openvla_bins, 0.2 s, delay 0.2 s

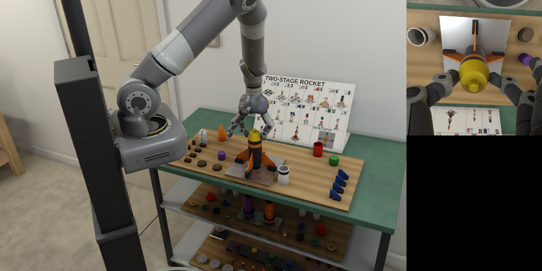R 203 -8 1442, 9 86 50, -87 -18 46, 46, tips 0 -36 176, 30 95 176, 0 33 178, -30 105 172. Base. Camera 912, -9 -86 -50

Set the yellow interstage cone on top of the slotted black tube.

128 128 128 128 128 128 66 128 121 130 128 128 128 128 139 131 128 127 130 128 128 128
